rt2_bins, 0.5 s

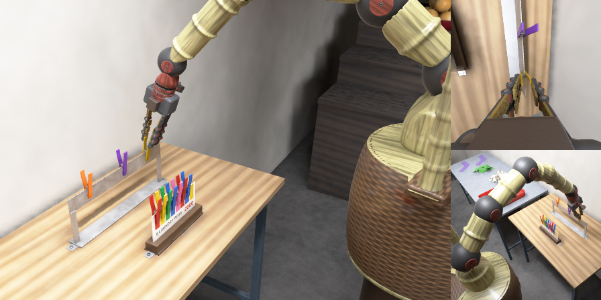R 783 275 201, 34 7 -94, 92 21 34, 24. Camera -226 1058 819, 59 -66 -46, -74 -67 3

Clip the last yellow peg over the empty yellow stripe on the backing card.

0 128 128 132 128 128 128 255
